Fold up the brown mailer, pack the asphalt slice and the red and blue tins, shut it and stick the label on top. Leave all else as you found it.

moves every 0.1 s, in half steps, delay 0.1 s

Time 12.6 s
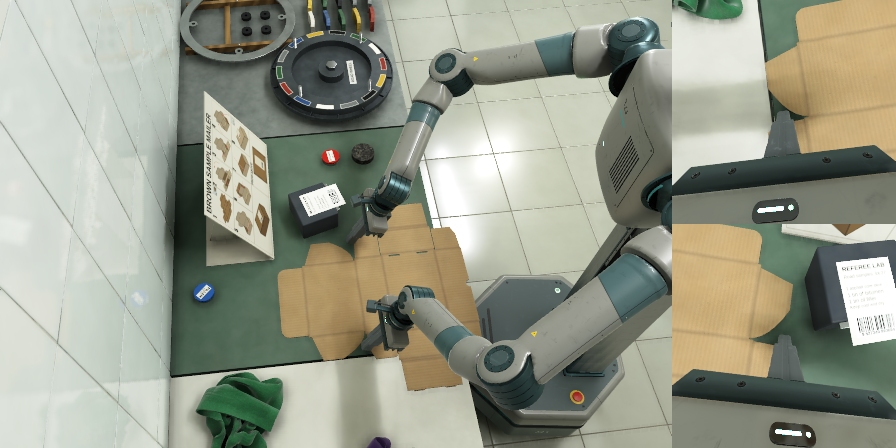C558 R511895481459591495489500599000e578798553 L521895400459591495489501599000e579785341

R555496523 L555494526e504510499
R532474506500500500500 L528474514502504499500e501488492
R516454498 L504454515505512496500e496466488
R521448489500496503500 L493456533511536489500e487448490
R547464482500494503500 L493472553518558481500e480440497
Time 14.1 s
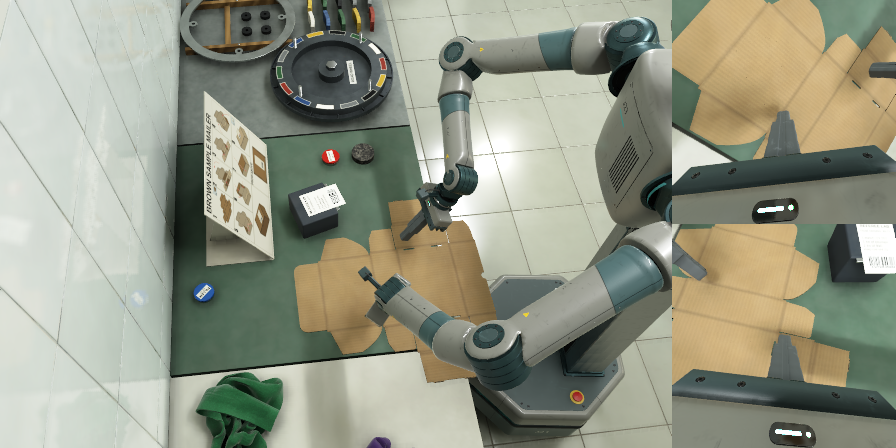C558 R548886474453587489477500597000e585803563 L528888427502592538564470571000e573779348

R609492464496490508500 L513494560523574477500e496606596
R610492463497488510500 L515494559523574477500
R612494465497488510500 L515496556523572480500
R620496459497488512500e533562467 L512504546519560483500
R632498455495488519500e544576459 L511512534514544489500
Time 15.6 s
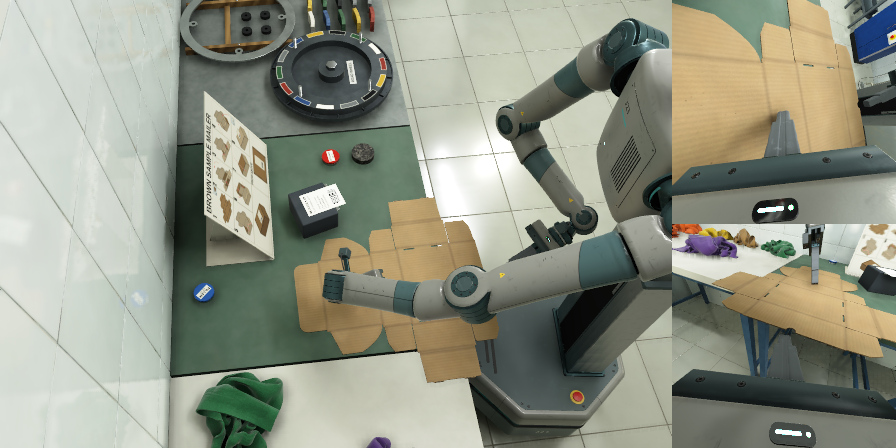C558 R611899451415538463460500591000e634848547 L531894442548578540583445509000e570801390

R434548493488498527500e491506469
R401522490492498516500e461492479
R378506485494500509500e442482484
R368498485496500508500e433478485
R387496488e445480487
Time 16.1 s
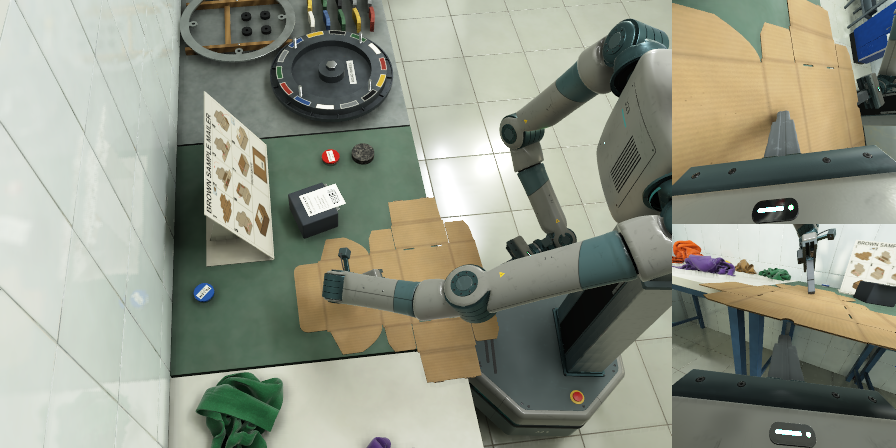C558 R594907449411519459459500591000e627847542 L531894442548578540583445509000e570801390

R430498494
hold
R494498499500500500500
R500498500
hold
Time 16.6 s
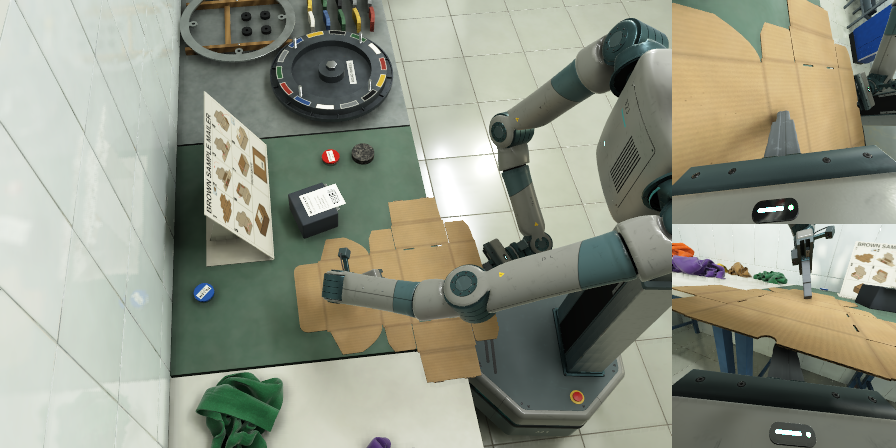C558 R582907448410517459459500591000e623845541 L531894442548578540583445509000e570801390

R498498497
R487492483500498500500
R475482471500496500500
R478466471
R491450484e473484511
R498424494502498496500e468476527
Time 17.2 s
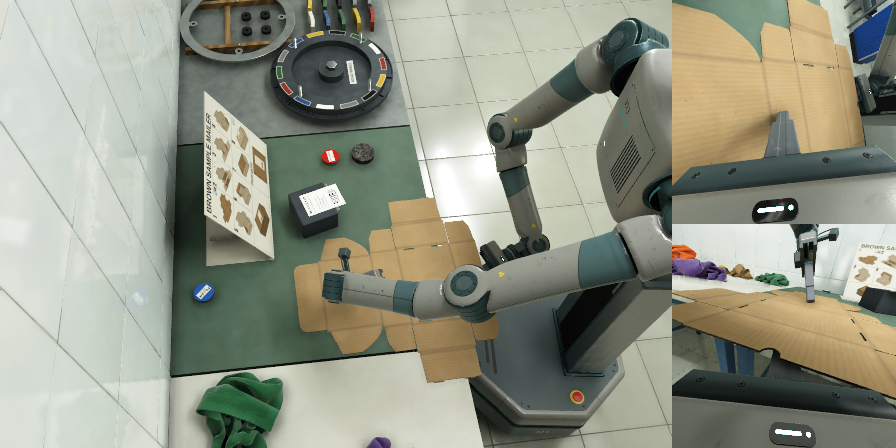C558 R579904444411517458457500590000e620844540 L531894442548578540583445509000e570801390

R496404498506500491500e458468540
R482390496510500480500e444456543
R466388496515500471500e431446538
R447390493516500465500e414434526
R433398491519500463500e406426512
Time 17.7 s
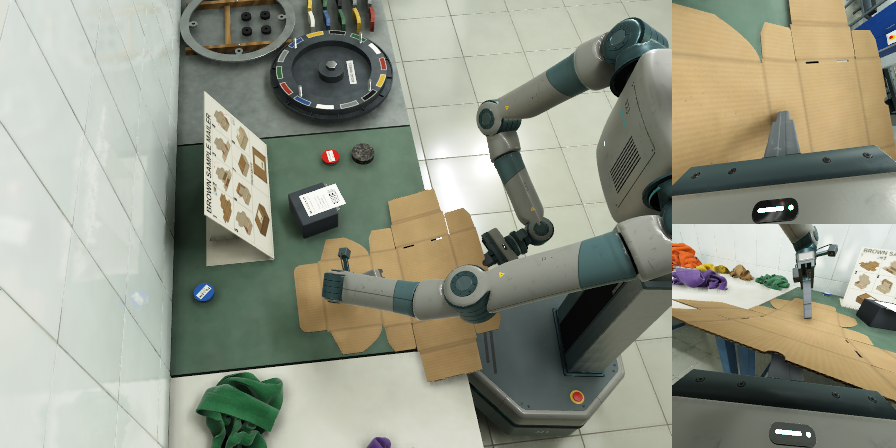C558 R576884443414531459457500590000e609835548 L531894442548578540583445509000e569801390

R415408487518500464500e398418498 L504514499
R402420484517498467500e399412489
R390438481511498474500e407414488
R381454480507500482500e422422487
R380476481e440436488
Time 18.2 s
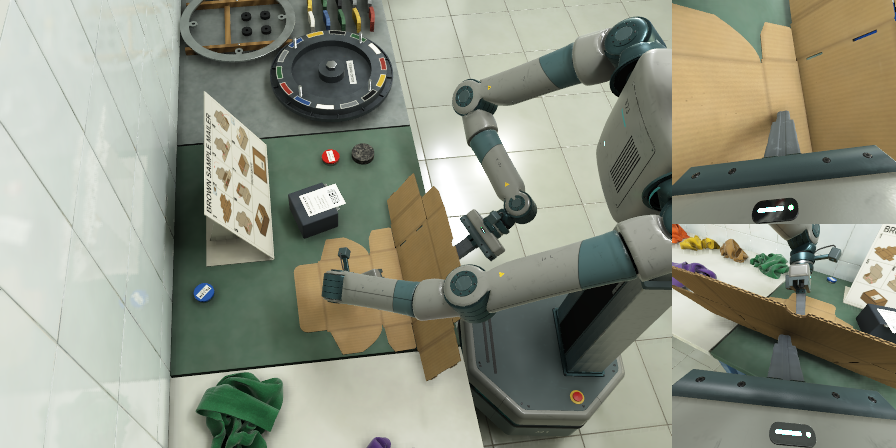C558 R558868441425555464457500590000e589819547 L531894442548578540583445509000e570801390

R381492483
R396508486
R416516489
R447512493
R482506499e492492496
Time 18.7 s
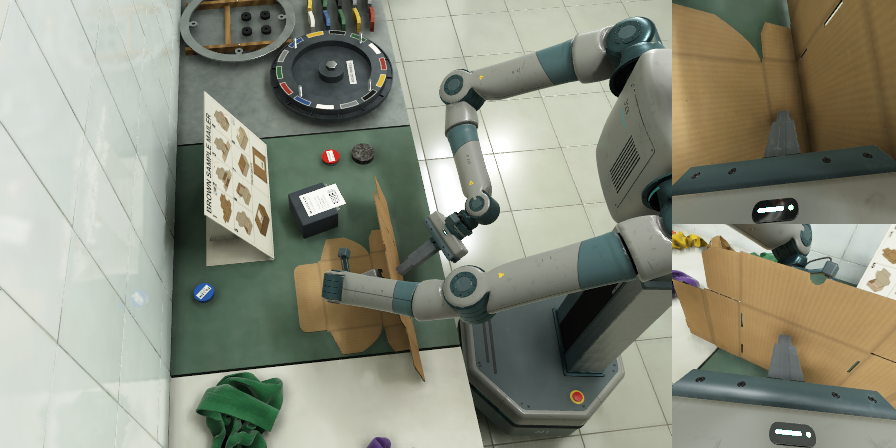C558 R536867437426557465457500590000e584812544 L531894442548578540583445509000e570801390

R539490508e502502506
R591480513e515516513
R630486519e535538516
R644504520498500504500e551556514 L505506496
R641530520494500515500e574576514 L505480484497498502500
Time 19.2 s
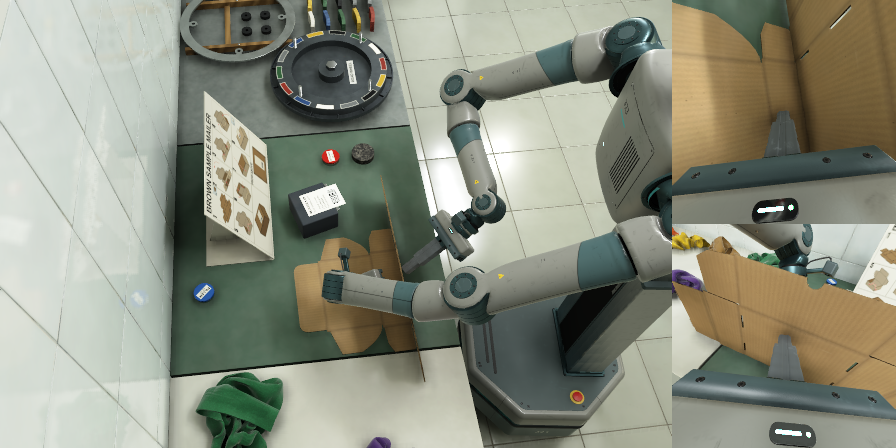C558 R548866439426557464457500590000e588817546 L531894442548578540583445509000e570801389

R633550519490500523500e592588515 L511452469498496504500
R625562518490500520500e594582511 L526444468494498509500
R621562513e583568507 L543450480492500516500
R611560513500500503500e568554500 L562466495489502521500
R601560513502500496500e559544498 L575474506488504527500
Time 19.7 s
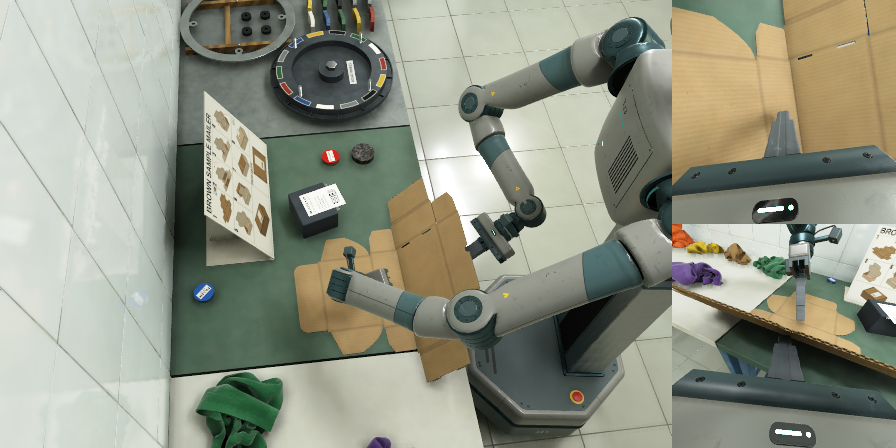C558 R574876443420547462457500590000e605832548 L535887437542583537586451512000e571794367

R588558513504500495500e552538498 L581476511488506530500
R580574512504500492500e549534495 L575486513489504526500
R573596510506500488500e548532493 L560500509493502518500
R557616509507500487500e541528488 L545512506497500512500
R536626505507500487500e533524484 L535518506499500511500
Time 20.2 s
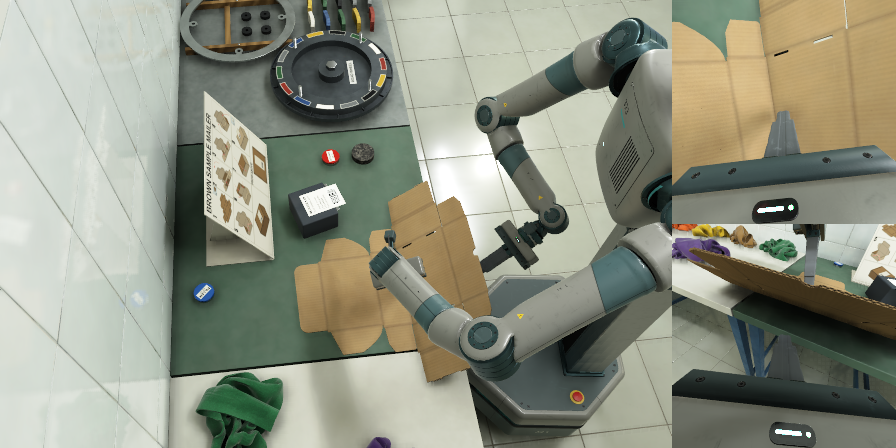C558 R592892445423552463457500590000e616840547 L549885439527592529594468513000e573788354

R518602504504500489500e519516485 L532522506500500513500
R508560504 L529526505499500516500
R504522502 L527530502498502517500
L522532503498502517500
L517528502498500514500
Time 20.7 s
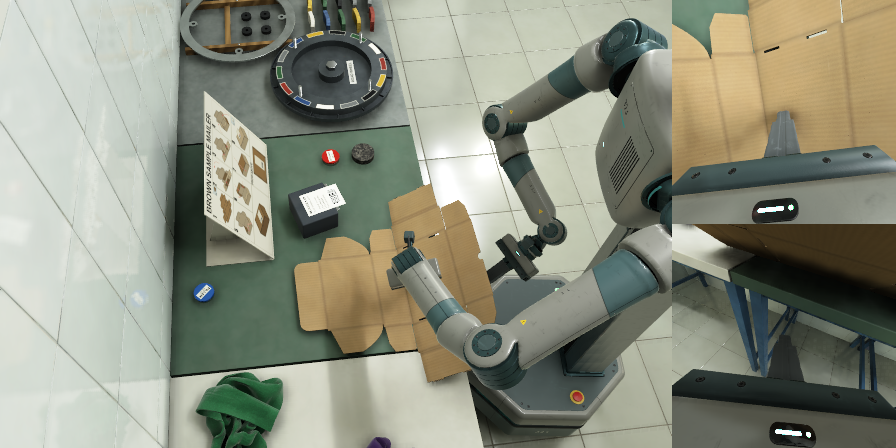C558 R595908445426557464457500590000e619842545 L555890440517594528597478513000e575789351

L512524503499500511500
L508520501499500508500
L506520501499500506500e500506507
L503516500
L501510502500500503500
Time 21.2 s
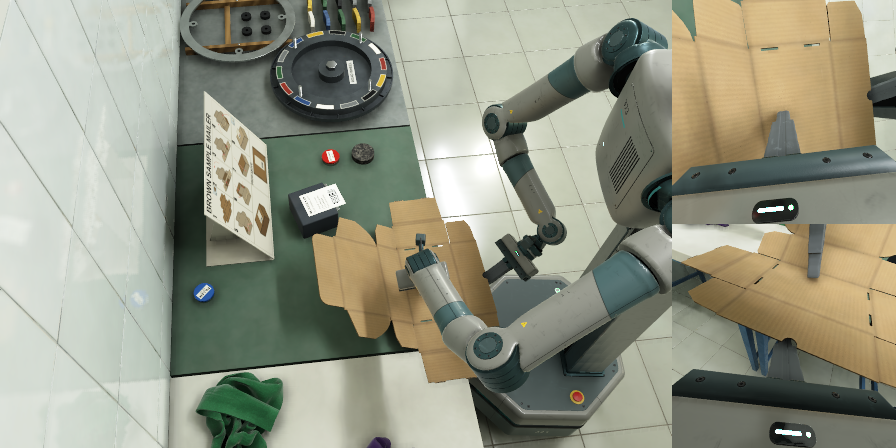C558 R595908445426557464457500590000e619842545 L557895440511596527598485513000e576791351

R503500500
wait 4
R500500500
hold
hold
hold
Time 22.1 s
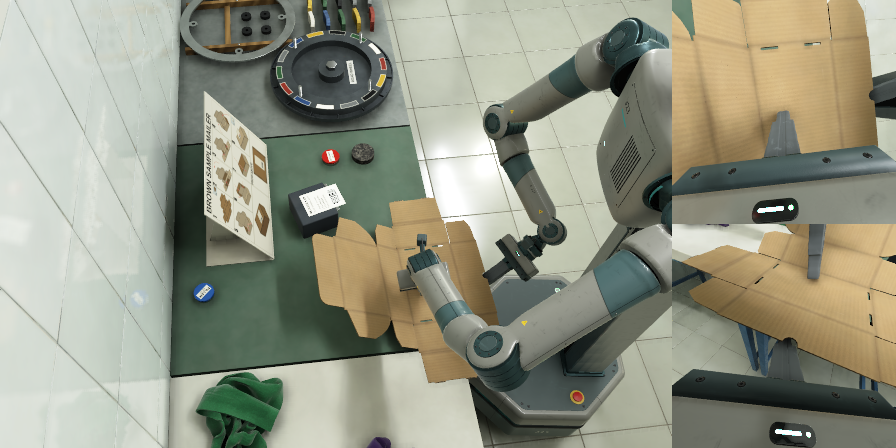C558 R595908445426557464457500590000e619842545 L557895440510596527598486513000e576791351

R506464498
R511430494e486494505
R508404494e479488506
R499402496e472484503
R482410496e467480503
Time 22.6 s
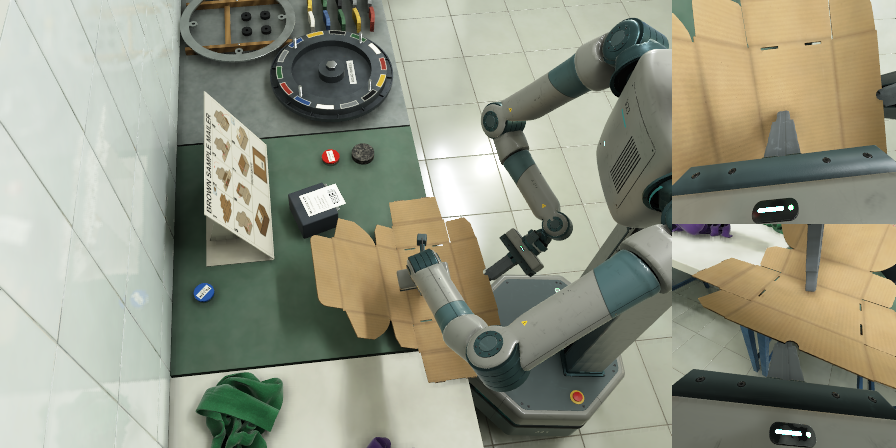C558 R596896444426558465457500590000e616840546 L557894440510596527598486513000e576790351

R462420494e461476502
R441436492e456472501
R426454489e452468499
R410476488e450468498
R407496488e455470497
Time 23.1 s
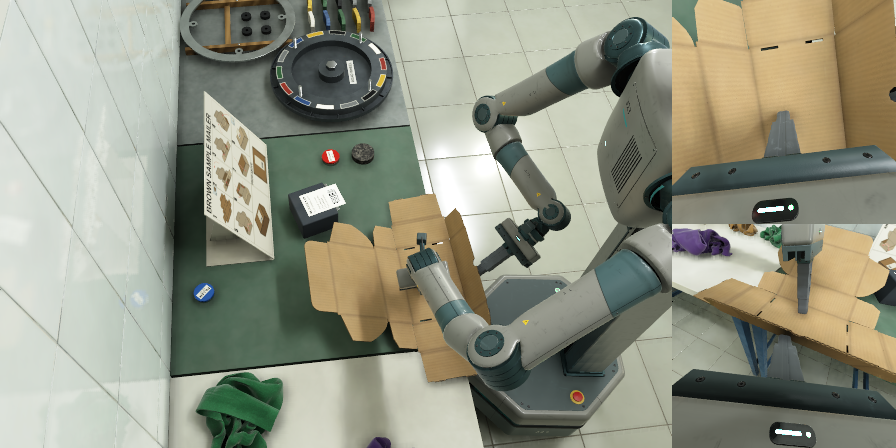C558 R586884443427558465457500590000e608835546 L557894440510596527598486513000e576790351

R421510490e468476497
R436518491e476484495
R452524494
R464522495
R490502500
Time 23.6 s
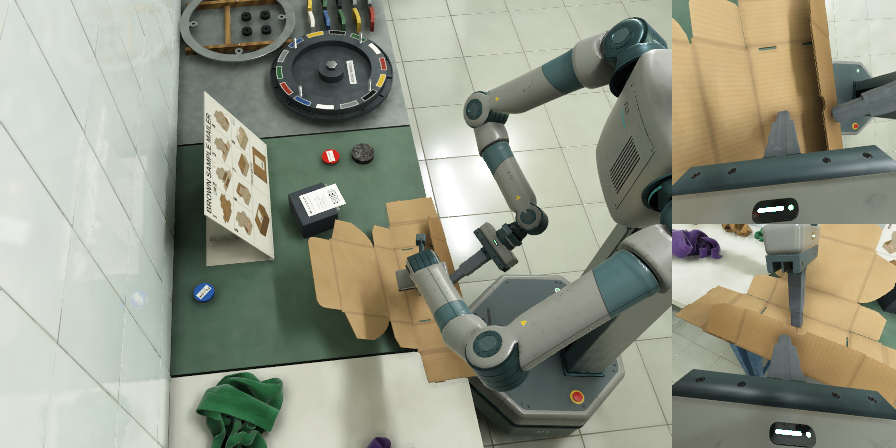C558 R575887441426558464457500590000e603832546 L556895440509596527598487513000e576791351

R515484503
R542470508e510506503
R569464510e520514503 L509500496502500499500
R594474514e536524500 L518466471510500510500
R611492516e551534501 L525426441521498517500
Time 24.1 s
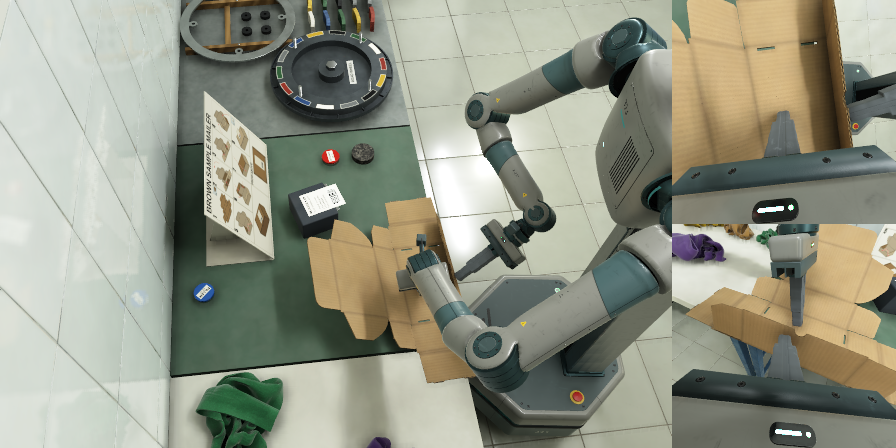C558 R583883443426557464457500590000e606834546 L557894439509596528598487513000e577791349

R604506521502500499500e553532507 L518398415530494520500
R582512525501502494500e542522516 L508400408537492512500
R547510545499506483500e522498541 L487430411540490497500e598476382
R518506567495508471500e501474567 L466460420543490484500e594514415
R500500583494510462500e490454589 L450478425545490476500e585550447
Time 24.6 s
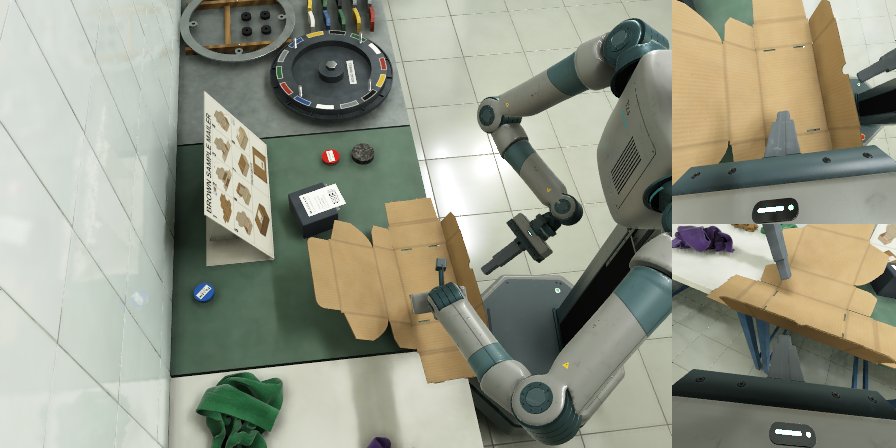C558 R599884449430563466459504591000e614837551 L557878421502586551598489515000e595783322

R494498600493512452500e483436609 L440486422550488469500e578576473
R495496612493514445500e481416626 L436484413553486464500e560588499
R495494622492516440500e482394637 L436484410556484462500e530582522
R494492623492516440500e484378641 L440486418553486464500
R491490626492514440500e490362639 L443492433547486466500
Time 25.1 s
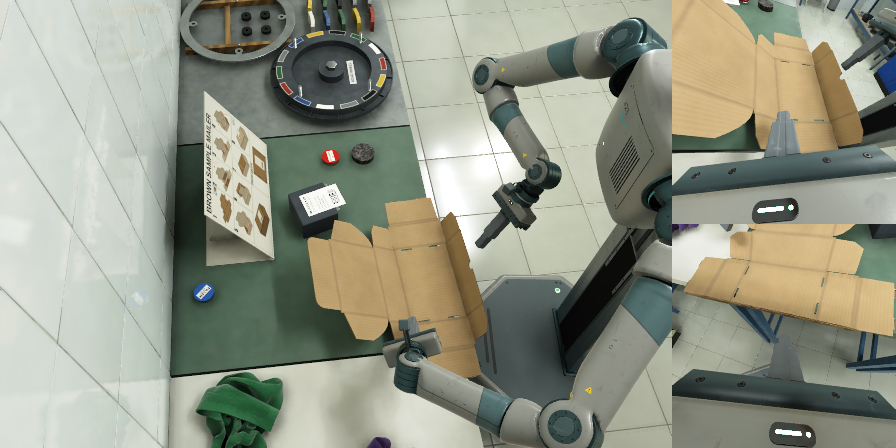C558 R597884472455583468473522594000e611820577 L544875403514560578590459515000e605798321

R479490630489510443500e502346637 L452512461534490466500
R465488632485506448500e514334633 L463530491523494465500
R448488626482500456500 L479530509512498473500
R434488614480496465500
R418490578485496477500 L500506507500500493500
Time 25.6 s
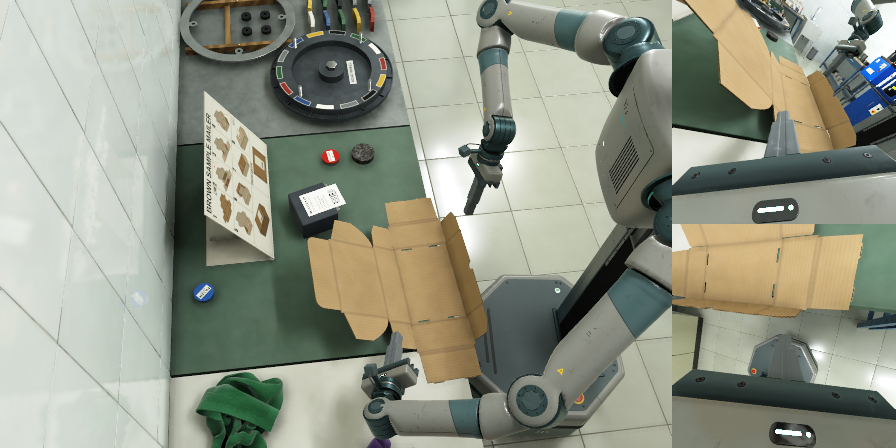C558 R590882498486591460486538592000e614789602 L536879399521542588579439510000e596807337

R406494535489498486500 L504500502
R391502490
R382512457500498497500e407492435
R393526439e406512421
R415536432e417526418
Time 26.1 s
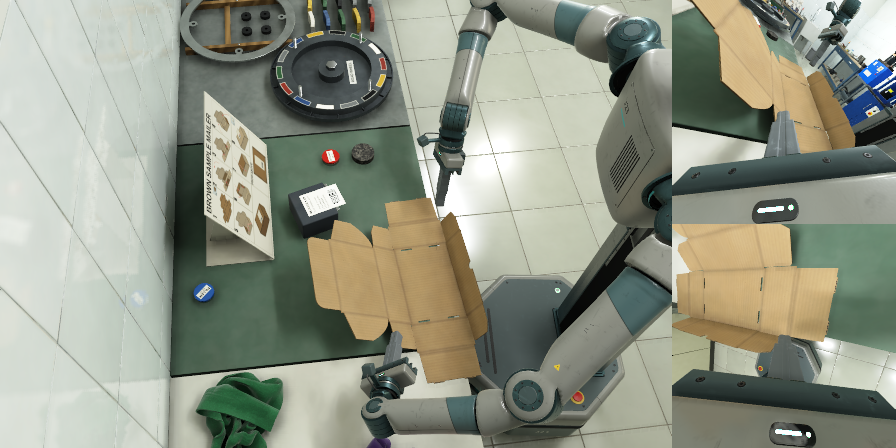C558 R568883498492589456488543589000e601781596 L536880399522542588578438510000e595807338

R445544434e438536426
R464546440e455540434
R481540459e471534452
R491536479e484524469
R498530494
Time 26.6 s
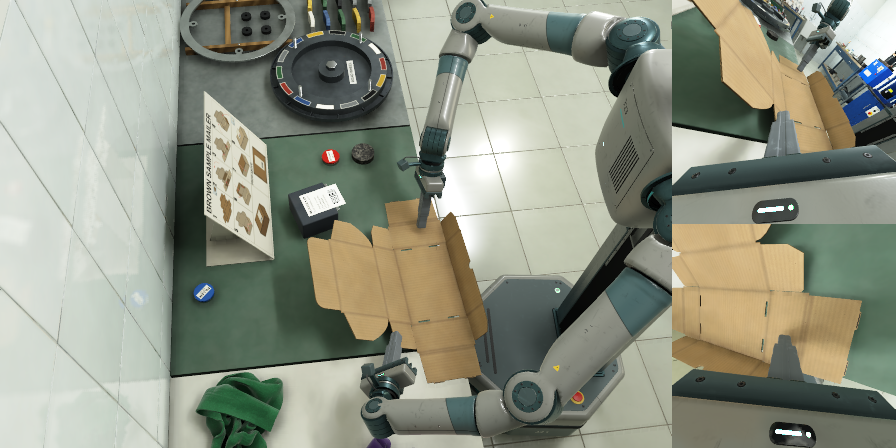C558 R559892487492590457488542590000e592788584 L536880399522542588578438510000e595808338

R500528500
R503520500
hold
hold
hold
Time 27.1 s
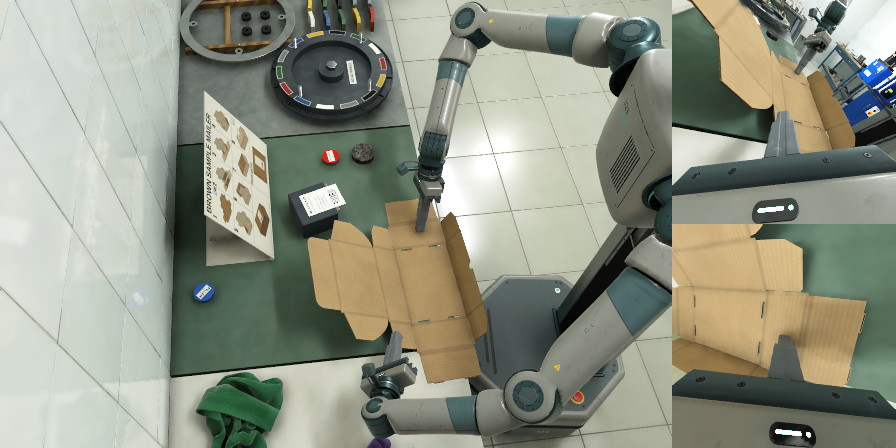C558 R559895487492590456487543590000e592790583 L537880399522542588578438510000e595808338

hold
L501498502500500500540
L501498502500500500540
L501498502500500500540
L501498502500500500522
hold
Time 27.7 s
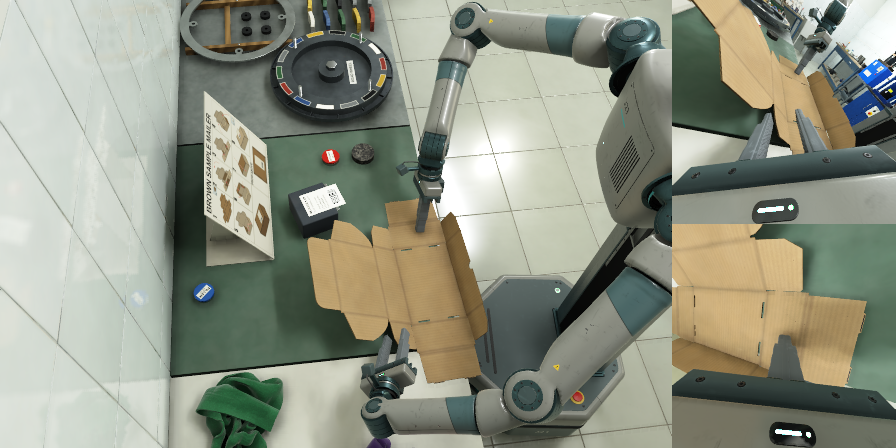C558 R559895487492590456487543590000e592790583 L536880399522542588578438510056e595808338

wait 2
L496506505501498502500
L490516513501496502500
L491522524501494502500
L498520534
L509516548
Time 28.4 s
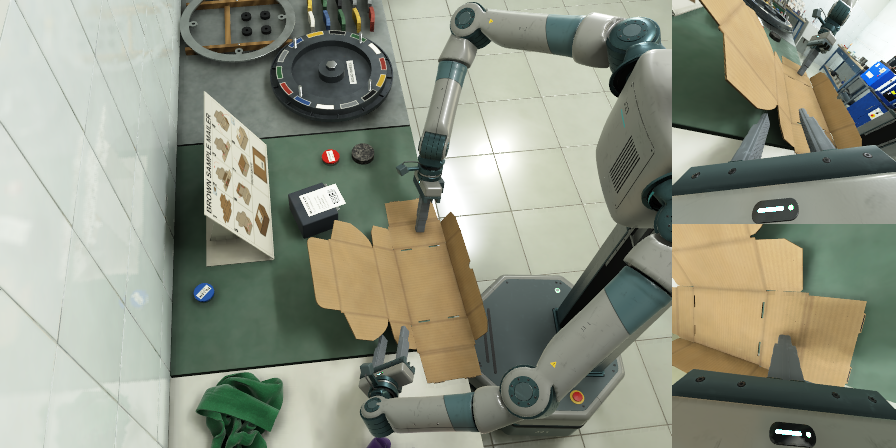C558 R559895487492590456487543590000e592790583 L535883403519541589578438512056e595810341

L517514562
L522514574
L526512576
L521508557e507508502
L513502533
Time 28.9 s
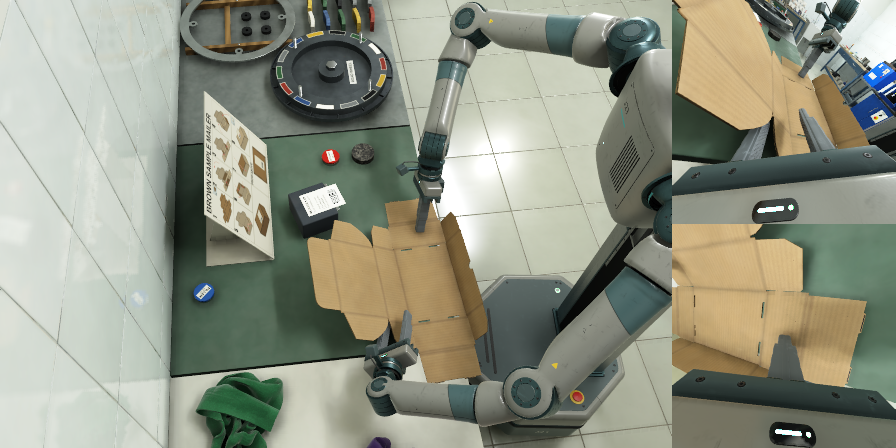C558 R559895487492590456487543590000e592790583 L539886416519541589578439512056e597813342

hold
hold
hold
L502498499498500501460
L502498499498500501460
L503498500500500500460
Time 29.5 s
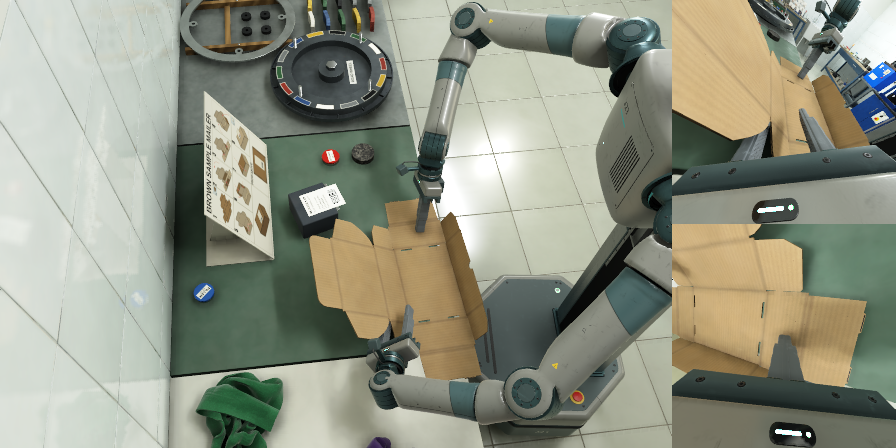C558 R559895487492590456487543590000e592790583 L539886418519541589578439512044e597813341

L503498500500500500484
hold
hold
R502506503 L501500502500500503500
R494482505500500500500 L510496503495502524500
R486454511497498500500 L518490507492502549500
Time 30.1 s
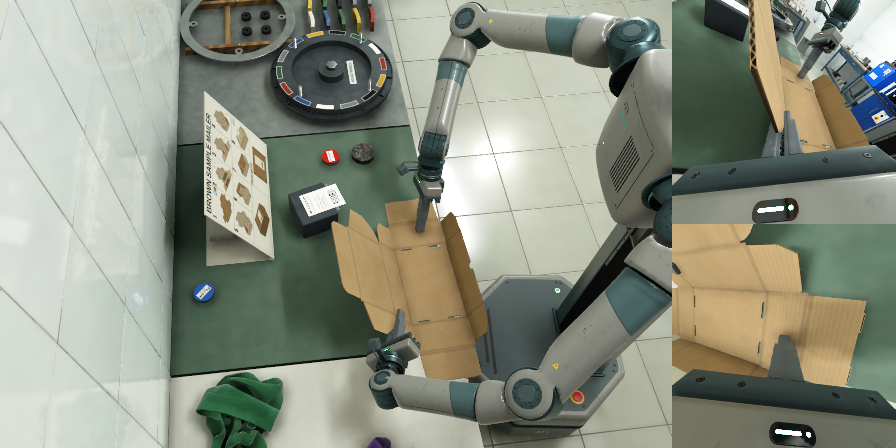C558 R559895487492590456487543590000e591789583 L540886418518542589579440512002e598813340

R487432533487500500500 L529488508490502569500
R499424558476500498500 L534488509488504577500e580484416
R513426583464504495500e591468599 L537492509488504577500e576488429
R514428597458506494500e626496605 L537496509488504577500e575494443
R512444579466506496500e612514580 L536500510488504577500e576504454
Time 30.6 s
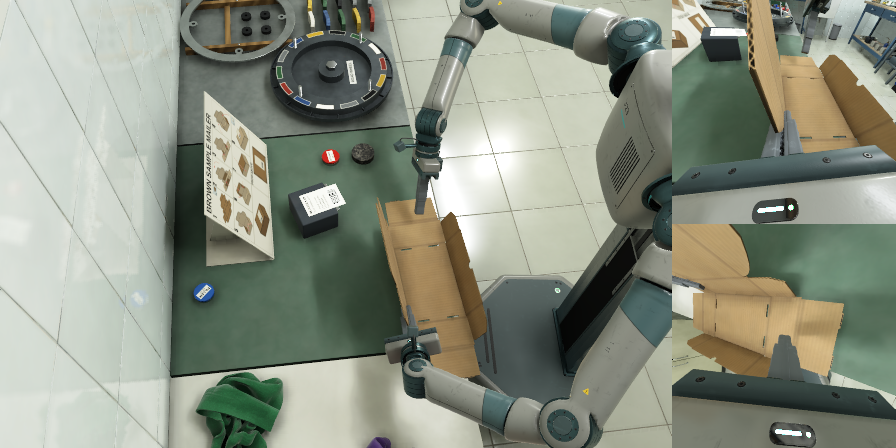C558 R558881499493581442490557581000e604782598 L545883419494552585598488514002e614809323

R507466548 L536504510488506577500e579514465
L536508508490504576500e583524477
R500496500497500500500 L534512504490502576500e590536486
R502500499 L532514503492502574500e598550500
R504500499 L530516502491502567500
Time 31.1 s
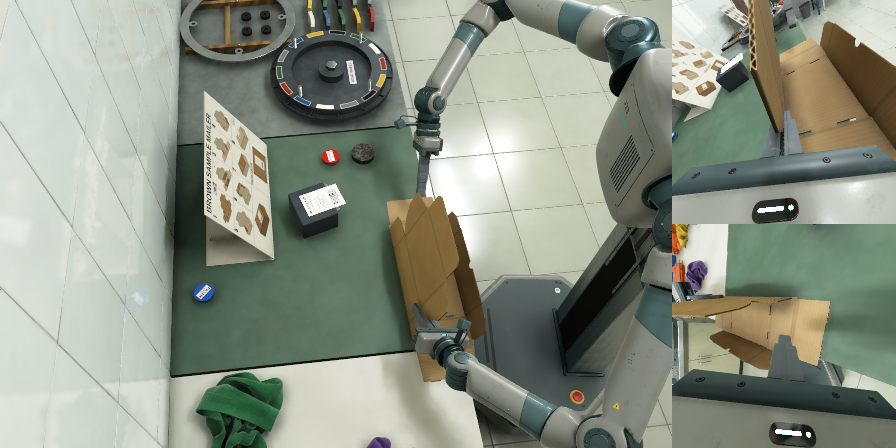C558 R559877504493576435491564576000e612783604 L552884421467548582590543511002e632814317

L517510502496502531500
L497498500502500483500
L480492497506500445500
L471490495508500426500e391448503
L468492494509500420500e395460518
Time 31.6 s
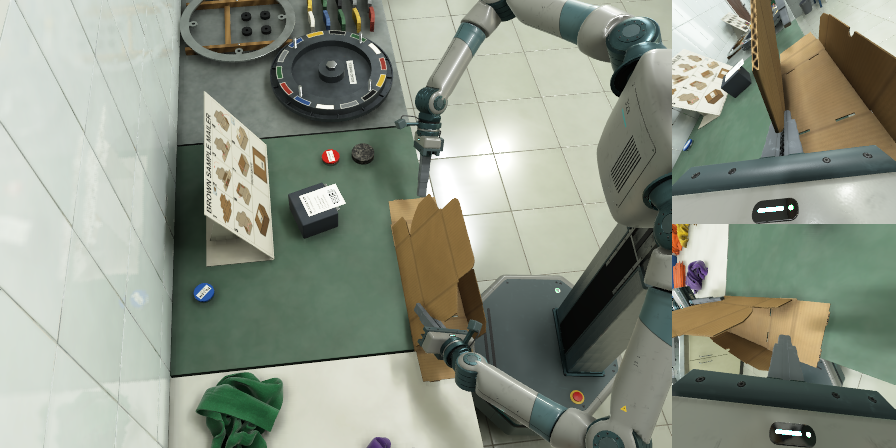C558 R559877505493576435491564576000e613783604 L551884421472549582593535511002e629813317

L468496494510500417500e397474533
L474500495507500434500
hold
L496502498501498484500
hold
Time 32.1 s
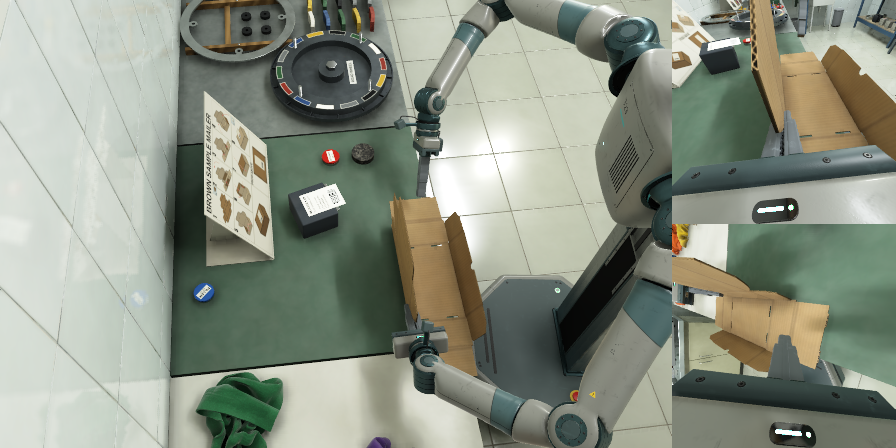C558 R559877505493576435491564576000e613783604 L546883420494553585599493511002e614809322

L504502499
hold
R490500497
R449502486500498500500
R402506474500498497500
